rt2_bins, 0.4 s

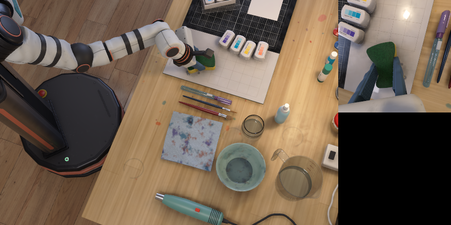R 567 -269 30, 44 -14 -89, -30 -95 0, 42. Camera 302 -843 1351, 7 33 -94, 91 -41 -8

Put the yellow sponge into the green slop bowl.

0 97 153 129 128 128 128 151
